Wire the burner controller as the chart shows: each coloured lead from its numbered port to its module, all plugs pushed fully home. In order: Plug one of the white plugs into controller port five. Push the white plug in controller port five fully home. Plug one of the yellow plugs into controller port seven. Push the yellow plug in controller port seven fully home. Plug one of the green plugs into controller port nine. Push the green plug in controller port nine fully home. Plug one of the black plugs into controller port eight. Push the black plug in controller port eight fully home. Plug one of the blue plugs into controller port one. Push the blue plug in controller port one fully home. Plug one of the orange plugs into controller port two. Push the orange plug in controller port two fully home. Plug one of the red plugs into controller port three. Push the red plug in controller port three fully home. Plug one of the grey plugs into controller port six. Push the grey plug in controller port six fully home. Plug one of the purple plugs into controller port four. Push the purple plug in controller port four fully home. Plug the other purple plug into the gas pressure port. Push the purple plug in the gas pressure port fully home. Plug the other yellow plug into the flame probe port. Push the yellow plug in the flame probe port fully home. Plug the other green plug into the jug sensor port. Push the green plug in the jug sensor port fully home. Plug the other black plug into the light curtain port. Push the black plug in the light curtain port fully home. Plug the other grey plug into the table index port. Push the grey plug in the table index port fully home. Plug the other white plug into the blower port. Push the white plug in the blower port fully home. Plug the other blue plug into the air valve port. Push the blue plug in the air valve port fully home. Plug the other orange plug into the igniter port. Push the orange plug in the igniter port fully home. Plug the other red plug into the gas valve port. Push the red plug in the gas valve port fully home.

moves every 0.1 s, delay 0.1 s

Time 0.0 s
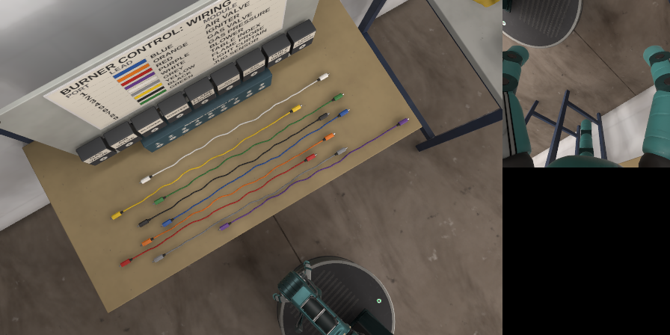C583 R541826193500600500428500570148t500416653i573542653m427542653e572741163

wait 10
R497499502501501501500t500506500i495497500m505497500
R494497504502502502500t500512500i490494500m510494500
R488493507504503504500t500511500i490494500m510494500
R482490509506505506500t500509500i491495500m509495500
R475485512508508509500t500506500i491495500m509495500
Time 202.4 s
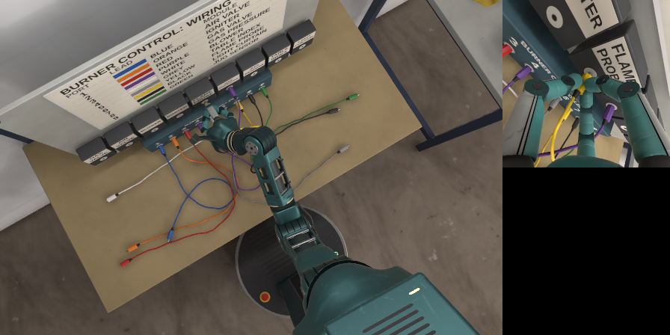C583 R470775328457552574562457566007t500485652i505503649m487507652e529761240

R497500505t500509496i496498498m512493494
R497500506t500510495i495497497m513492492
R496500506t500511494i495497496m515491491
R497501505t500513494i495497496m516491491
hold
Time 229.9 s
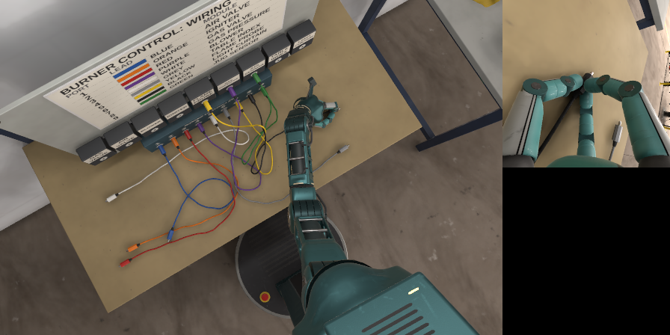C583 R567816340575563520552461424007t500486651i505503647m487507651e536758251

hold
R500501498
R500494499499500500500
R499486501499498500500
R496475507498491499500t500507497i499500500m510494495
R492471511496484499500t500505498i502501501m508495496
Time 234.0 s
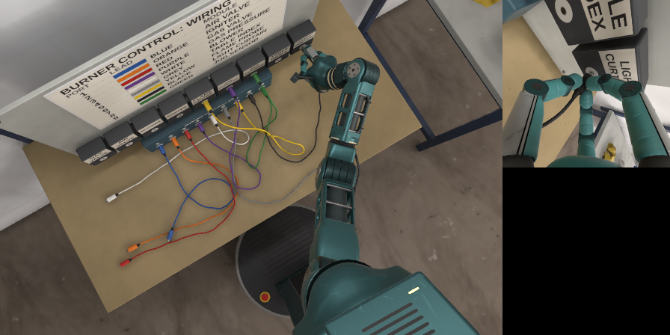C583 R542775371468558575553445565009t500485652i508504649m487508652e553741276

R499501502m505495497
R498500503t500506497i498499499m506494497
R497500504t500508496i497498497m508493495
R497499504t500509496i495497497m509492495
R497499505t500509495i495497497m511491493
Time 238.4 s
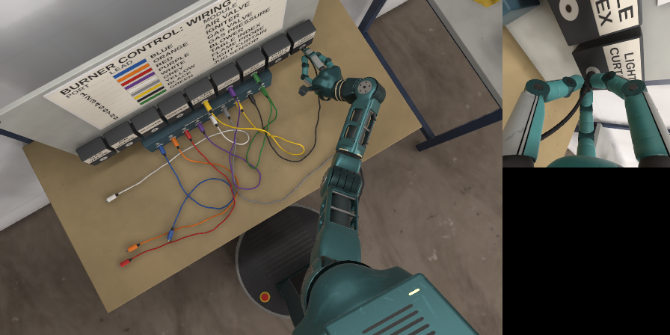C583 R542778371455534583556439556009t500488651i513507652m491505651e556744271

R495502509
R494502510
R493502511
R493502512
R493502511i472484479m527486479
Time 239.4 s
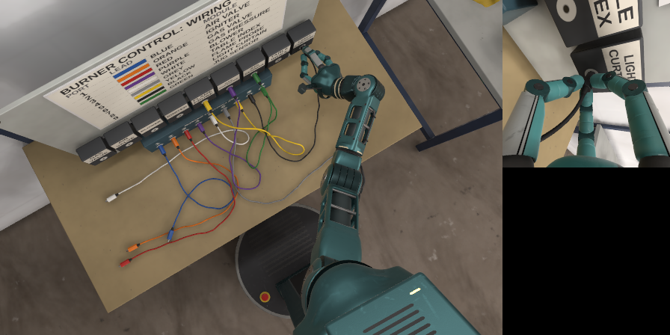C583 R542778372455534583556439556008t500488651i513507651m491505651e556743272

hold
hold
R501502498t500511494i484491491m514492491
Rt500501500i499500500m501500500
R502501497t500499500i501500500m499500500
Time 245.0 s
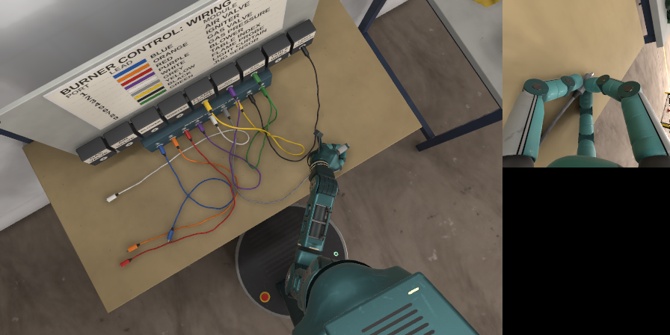C583 R575816307564563544575461446007t500486651i505503648m487508651e535763208

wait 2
R500494499
R500484499499499500500
R501470501500496498500t500508496i498499499m510494494
R500460502500492496500t500506498i501501501m508495496
R498451506500486495500m508495496
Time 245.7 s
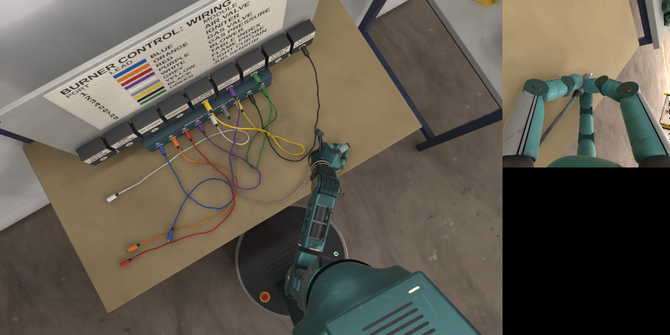C583 R575810307564562545576461448006t500486652i504502648m487508652e535763208

R494448511500481493500t500508497i499500500m509494495
R489454520499477493500t500509495i498498498m511493494
R483463528498476494500t500510495i496498497m512492493
R478471533497475495500m512492493
R474475533497474494500i497498498m512492493
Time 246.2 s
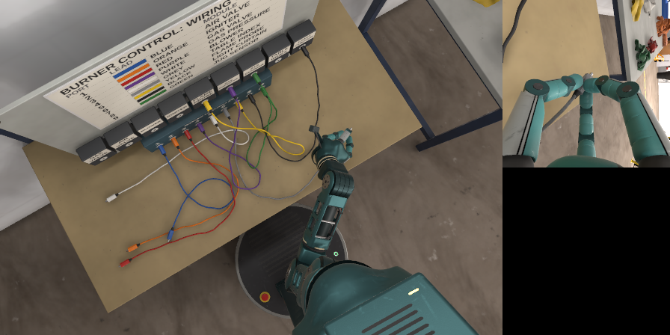C583 R571787314551557564584452475006t500486652i504502648m487508652e536764213

R471477530499474494500m512492493
R469478527499475494500
R467480527499475494500t500508496i500499500m510493494
R466483530499474494500t500507497i501500501m509493495
R466489532498474494500t500506497i502501502m508494496
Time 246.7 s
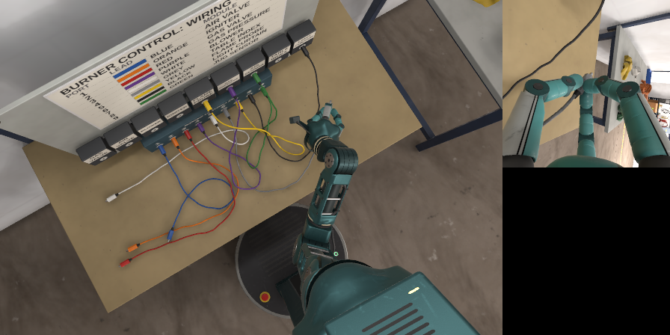C583 R554775330524555580580442515006t500486652i504502647m487508652e541763230

R467493533497474494500t500507496i500500501m509493494
R468497532497475494500i501500500m508493495
R468499530498475494500i498499499m509493495
R468502528498477494500t500506497i500500499m507493496
R470504526498479495500t500507497i498499499m509493495
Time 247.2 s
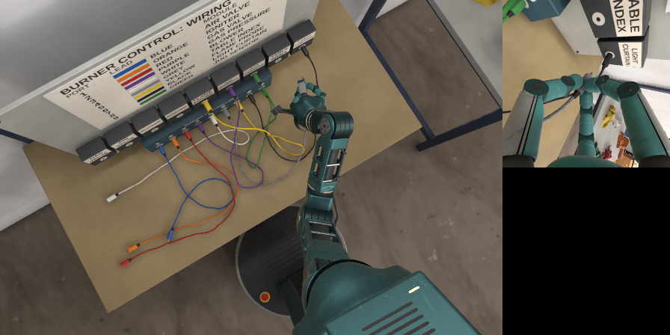C583 R536772346493557582558435549007t500486651i505503648m487508652e542758250

R476507521498486497500t500509496i497498498m510492494
R485509516499493498500i496497497m511491493
R493506509t500508496i498499499m509492494
R498502503t500506497i501500501m507493496
Rm507493496
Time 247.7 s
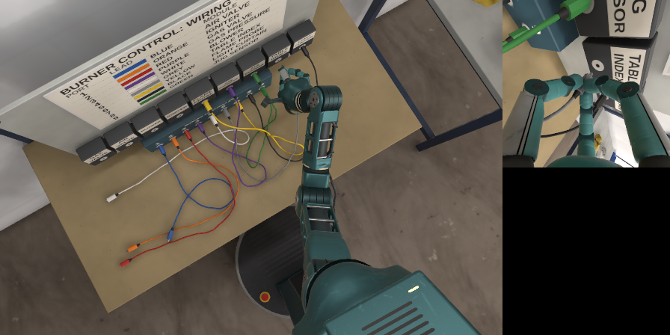C583 R525775356479559578542434562006t500486652i504502647m487508652e541753261

R500500499m507493496
Rm507493496
Rt500504499i504502502m504495498
Rt500504498i503501501m505495497
R498500502t500505498i501500500m506494497
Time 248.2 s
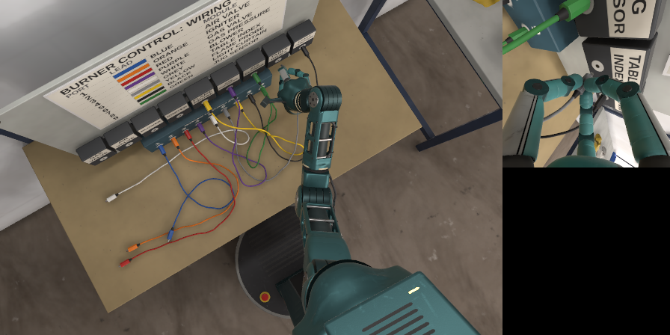C583 R525775356479559578542434562008t500485652i505503649m487508652e541753261

R497500505501500501500m506494496
R496500507m506494496
R496500507m506494497
R496500506501500500500m505495497
R497500504502499501500m505495497
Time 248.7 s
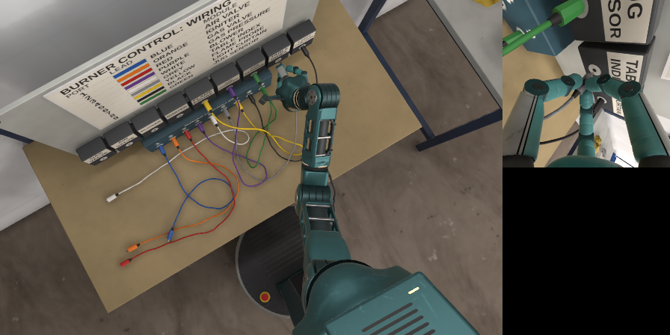C583 R524775359479558578543434561008t500485652i507504649m487508652e540752262

R499500502504498502500m506494497
R500500502505498503500m506494497
R500501502506497504500m506494497
R499501502506497504500m506494497
Rt500507497i498499499m507493496
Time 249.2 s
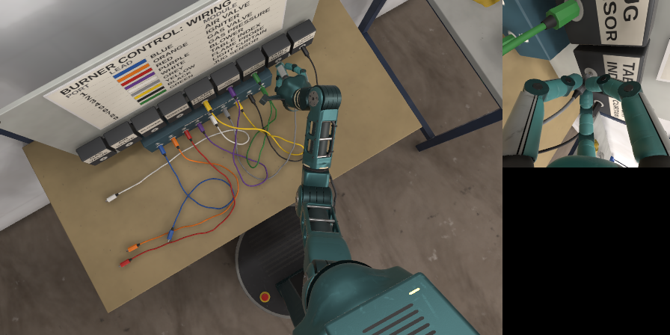C583 R523775360474552581544431558008t500485652i506504649m487508652e541753261

R498500503502499501500t500508496i496498498m508492495
R498500504t500509496i495497497m510491494
R497500505t500510495i495497497m511490493
R497500505t500511495i495497497m512489492
R496500506t500512494i495497496m513489491
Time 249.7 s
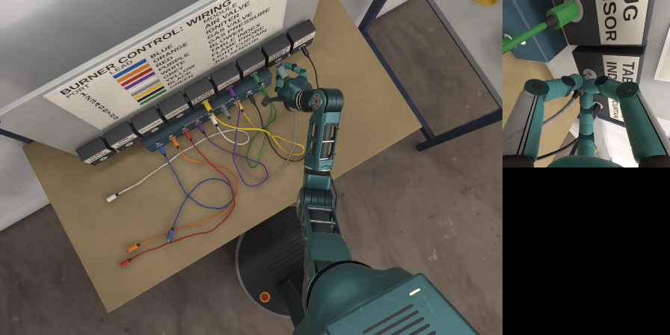C583 R523775360471549583544430556005t500486652i503502647m487508652e542753260

R496500506m513489491
Rm513489492
Ri495497497m513489492
Rm513489492
R498500504t500509496i497498498m510492495
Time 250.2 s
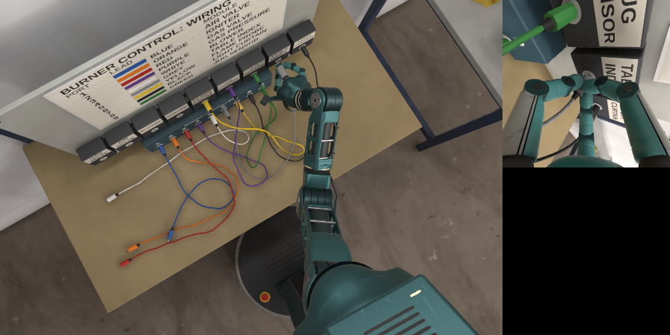C583 R522775361471549583544430556005t500486651i503502647m487507651e541753260

R500500502t500503498i499499499m503497498
R501501499501500500500t500499500i501500500m499500500
R501501499503499502500t500499500i502501500
R501501498505498503500t500498500m499501500
R501501498507497504500t500498500i503502501m499501500
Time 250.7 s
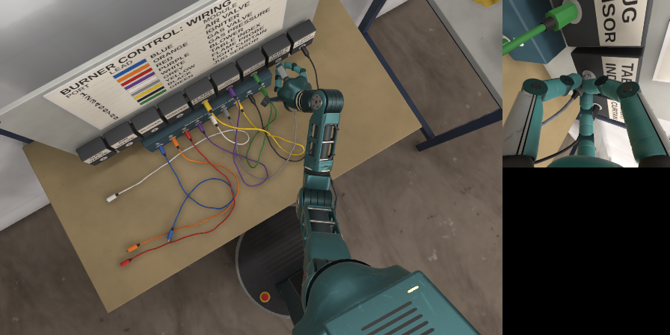C583 R523775361470546584545430555008t500484652i504502647m485508652e542754259

R502501498507497504500t500496500i504502501m497502500
R503503498506497504500
R503504499506498503500i507504502
R503506499505498503500t500498500i509505503
R503506499504498502500i509505504m499501501
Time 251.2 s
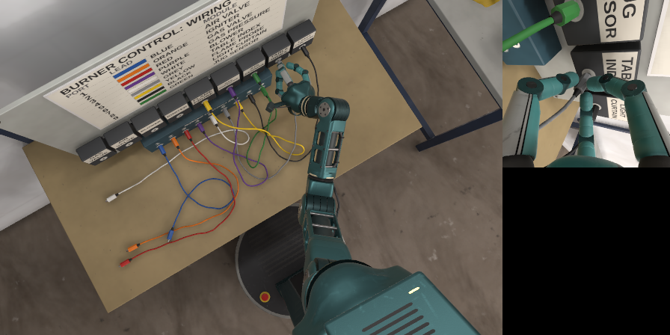C583 R524776360463534587547427549018t500480652i510506648m482510652e543756255

R502503499503499501500i507504503
hold
Rt500500501
R500500500i501501501
R500501500t500502501i499499501m503498500
R500503500t500505500i497498501m505497500
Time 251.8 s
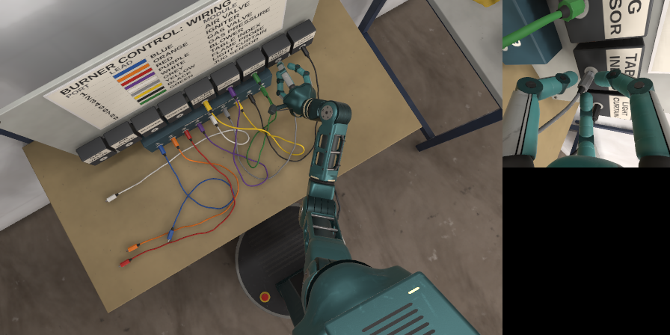C583 R524777360462531587548426547026t500478653i518511652m481511653e544756253

R500504500t500506500i496497500
Rt500506500i495497500m505497500
Rt500506500i495497500m505497500
Rt500506500i499499500m505497500
Rt500502499i498499499m502499499
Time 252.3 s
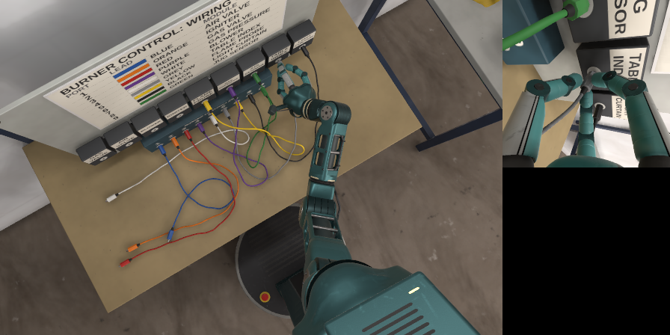C583 R524778360462531587548426547014t500486653i514508653m487507653e544756253

Rt500510494i486492492m513493492
Rt500517490i477487485m521488485
Rt500518490i476486484m522488485
Ri477487485
Rt500516491m520489486
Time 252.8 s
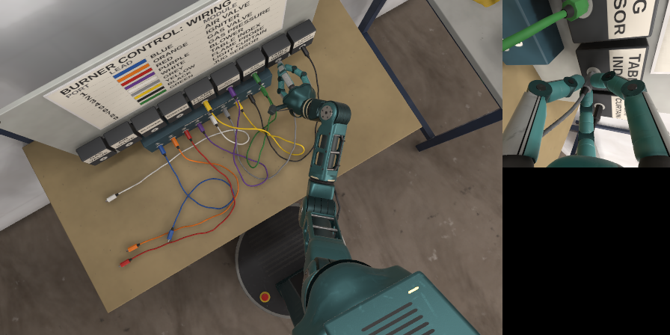C583 R524778360462531587548426547009t500488652i513508652m490506652e544756253

Rt500518489i475485482m523487484
R500501500499499500500t500522486i471483478m527485479
R500500502498497500500i470482477m528485478
R500500504497496499500t500522486
R499500506498497499500i470483478m527485479
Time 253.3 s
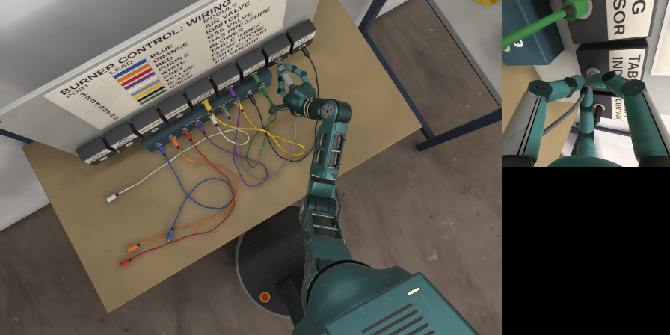C583 R524778360459532586546426549008t500489652i513507652m490506651e544756254

R497501507
R496501509
R494501511
R494501512
R493501513
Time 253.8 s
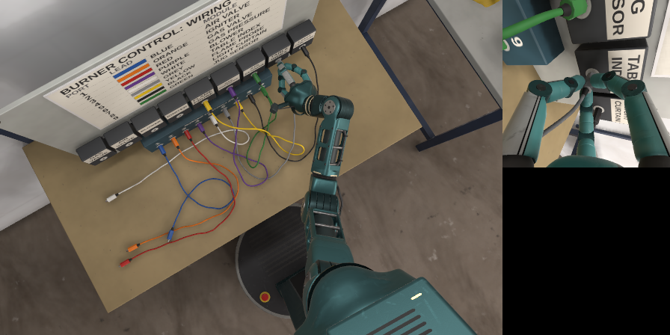C583 R524778361458533585545427551008t500489651i513507652m490506651e545755257

hold
R496501509
R499501504
R502501499
R502501498
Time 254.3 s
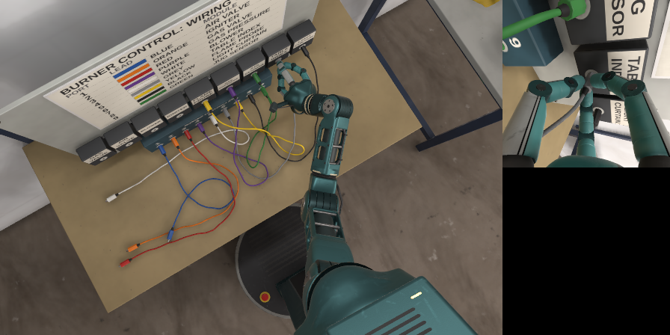C583 R524778361458533585545427551008t500489651i513507652m490506651e545754258

hold
hold
R501501498t500517490i476486484m521488485
Rt500506497i491495496m508496496
R502501497t500499500i501500500m499500500
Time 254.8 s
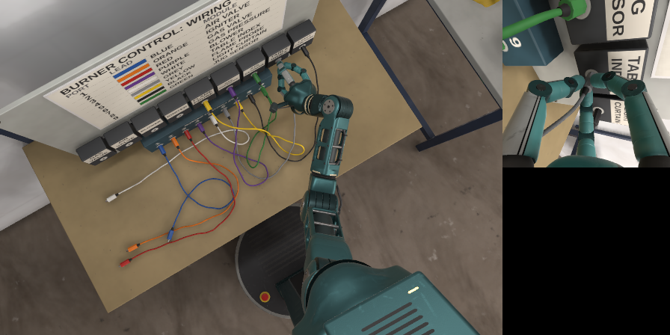C583 R524778361458532585545426551009t500489652i513508652m490506651e545755257

R503501496t500499500
R503501495t500499499i501500499m499501499
R503500496t500498500i500500499m498501500
Rt500494500i503501499m495503500
R500500499t500494501m495503501
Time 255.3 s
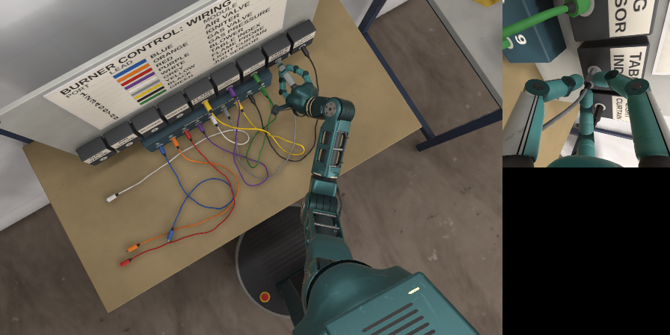C583 R525778359458533585545427551015t500486652i517510653m488507651e545755255

Rt500495501i503502500m496503501
Ri501500500
Ri499500500
Rt500499500m499501500
R501494496t500499500
R502486489500499499500
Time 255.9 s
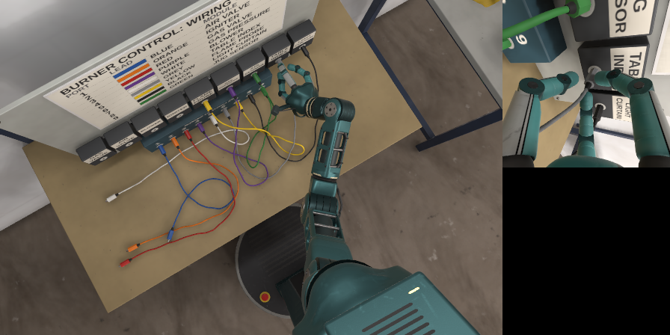C583 R525778359458533585545427551024t500480653i518511652m483510652e545755255

R498478477502498499500
R491474465504496499500
R482473454506494498500
R476474446507493497500
R472475442507493496500
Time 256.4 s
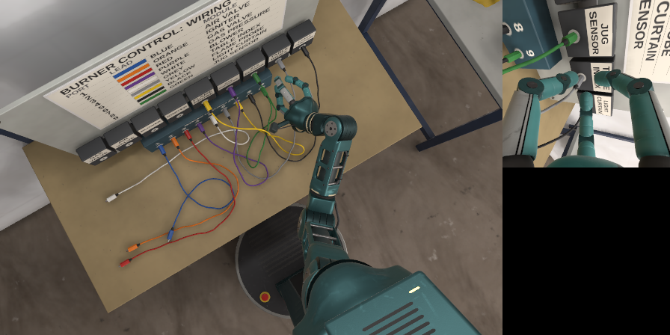C583 R521766343454529584540422549025t500479653i518510652m482510652e543760245

R470477441506492496500
R468479442505492495500
R466482443504491495500
R463489451501492494500
R460500464498493492500
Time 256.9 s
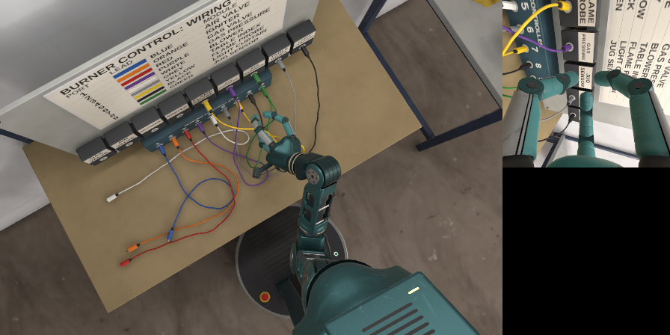C583 R505755313446527580526416547025t500479653i518510652m482510652e538764224

R455513483494495490500
R450525503491497489500
R445532515491498487500
R441534518492499485500
R438532514494499484500
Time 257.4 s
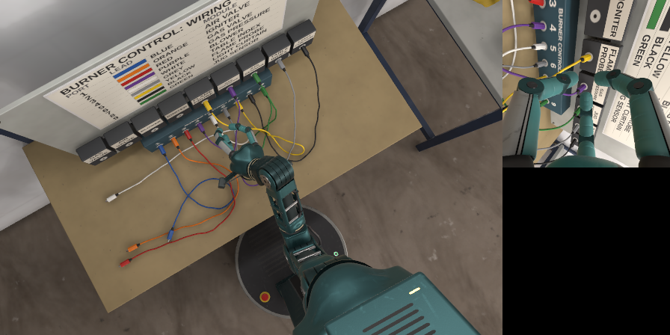C583 R480766309449546572507418557025t500479653i518510652m482510652e534764227

R436529508497498483500
R434525501500496481500
R433523493503494479500
R436521486506492477500
R442520479508488475500
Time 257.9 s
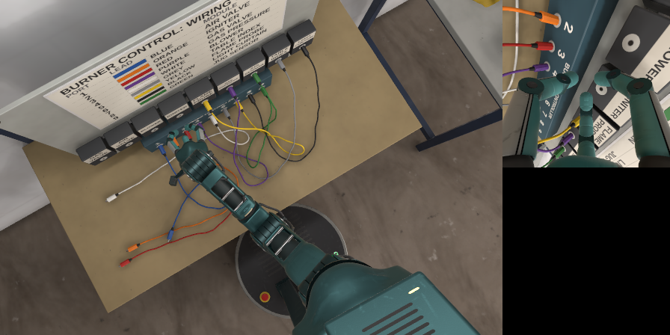C583 R447780310463561570476421557025t500479653i518510652m482510652e514757241

R451517474510484474500
R462516473511481476500
R472516475510479478500
R478516477509477479500
R481516480508475481500
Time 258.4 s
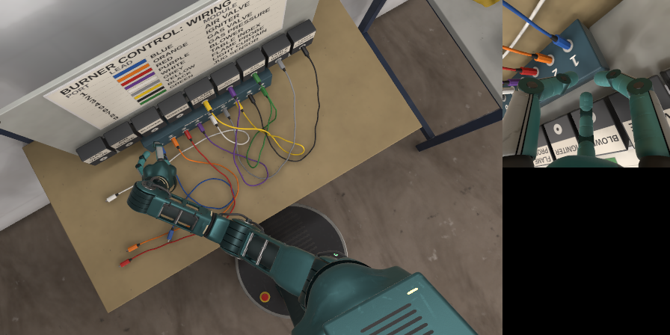C583 R426790297468562571431433528025t500479653i518510652m482510652e494750237

R483517481506474483500
R484517483505472486500
R483515484504470488500
R483513484503469491500
R481510484502469494500
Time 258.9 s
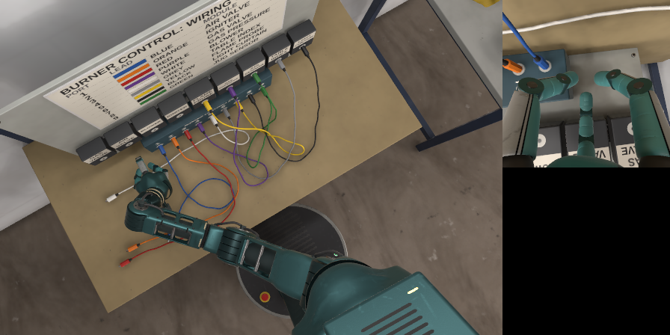C583 R417798288452566558413454481025t500479653i518510652m482510652e492749232

R480508485501468496500
R480506485501468497500
R480505484501467499500
R481505484502467500500
R482505484502468500500
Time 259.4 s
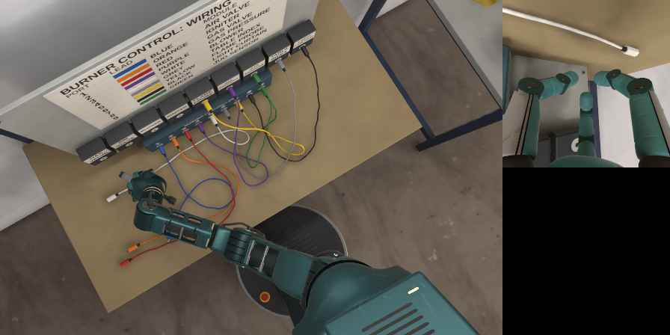C583 R406802279432568526435460435025t500479653i518510652m482510652e496752232

R481504484502468501500
R482505485502468502500
R483507488502469503500
R485508491501474503500
R489507494500480503500
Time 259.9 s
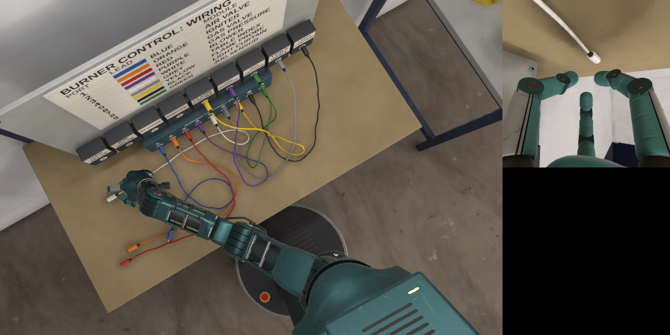C583 R396805270426566488481462410025t500479653i518510652m482510652e497752235

R493505497500488502500
R498502499500495501500
R500500500
hold
R500500500500500500500
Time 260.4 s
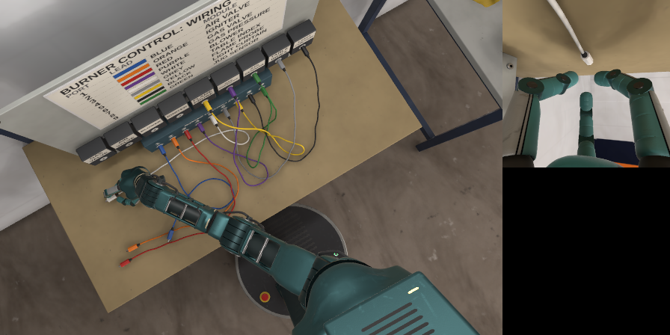C583 R394806269427564477495461408025t500479653i518510652m482510652e494749239

hold
hold
R495506498
R489512497500501500500
R487517496500502500500
R488518497
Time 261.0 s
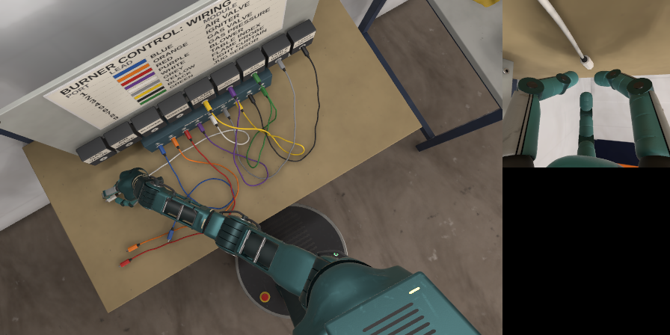C583 R391809268427564477495461408025t500479653i518510652m482510652e491747239

R492519497
R495516498
R498510499
hold
Rt500497501i501501501
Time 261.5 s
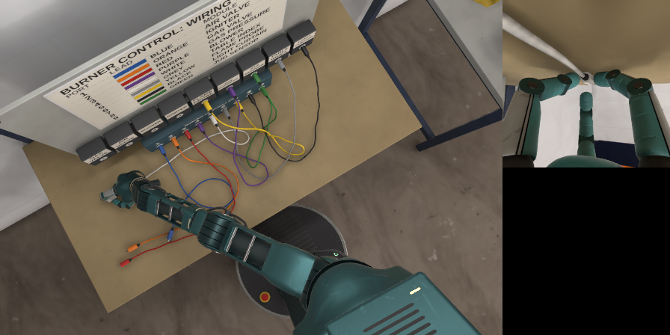C583 R387816267426563478494461408023t500481652i517510652m482510652e481738242

Rt500496501
Rt500500501i499500501m502499500
Rt500502501i497498501m504498500
Rt500503501
Rt500503501i496498500m504498500
Rt500501499i497498498m503498498
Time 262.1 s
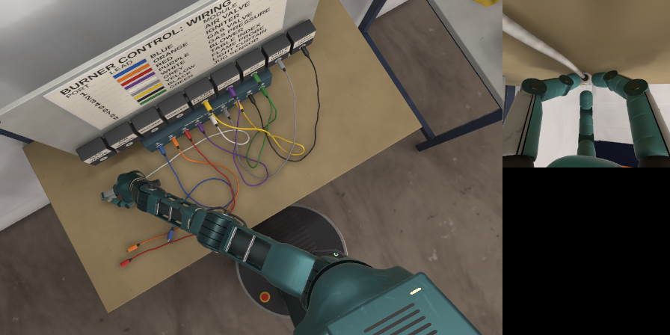C583 R387816267426564478494462408017t500484652i515509653m485509652e481738242

Rt500504497i492495495m507496496
Rt500508495i487492492m511494493
hold
Rt500508497
Rm502499499
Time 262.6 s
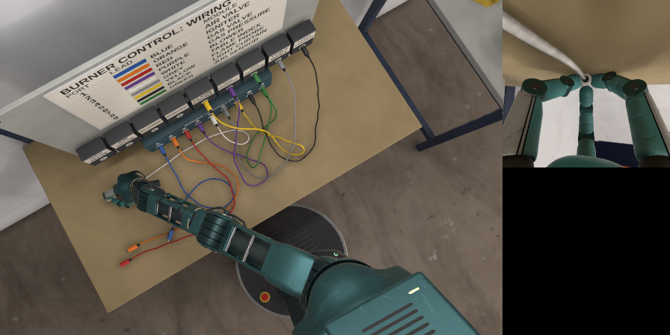C583 R387816267426564478494461408007t500485651i513508651m495503647e481738242

hold
hold
R501494501500502499500
R502485502499504499500
R506475505496510501500t500507497i490494495m500500501
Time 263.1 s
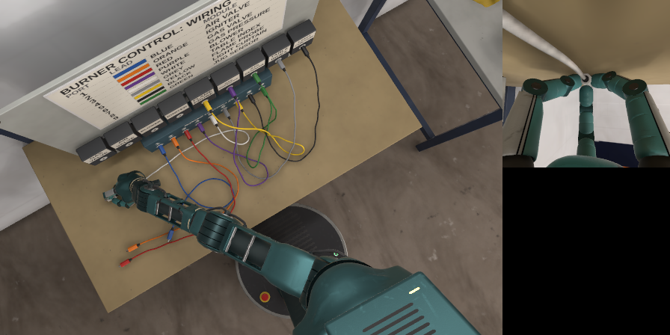C583 R388816267426564479493462408007t500485651i513508651m495503647e482739241

R513471509494517502500t500505498i492495496m497501502
R521471513493522503500i492494495m498501501
R527472517493525503500t500507497i490493495m501499500
R535473522493526503500t500508496i489493494m503498498
R540473525493526503500i489492494m504498498
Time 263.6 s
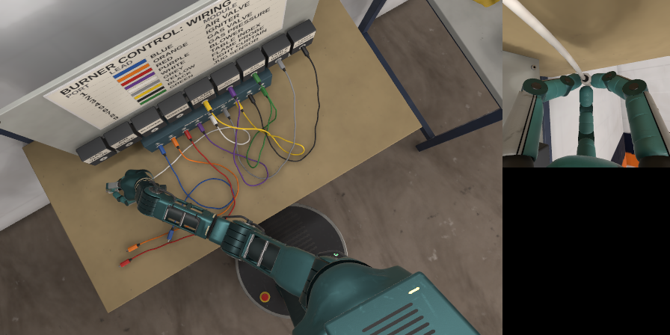C583 R395802273421561496468453418008t500485651i513508652m494503648e496751236

R542473526493527502500i489492493
R541473525493527502500t500508496i489492493m502499499
R540473525493526503500i489492493
R540472526492526503500
R540471525492527503500
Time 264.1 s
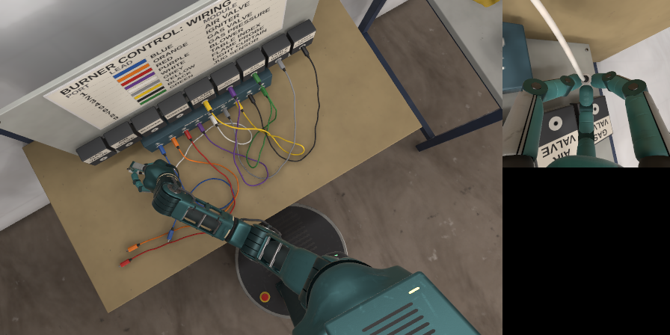C583 R416788286423558526438442447007t500485651i513508652m496503647e507757233

R539471524493527502500i489492493
R536475523494525502500i489492493
R530479521496523502500i489492493
R517490520497517501500i489492493
R505501517498509500500i489492493
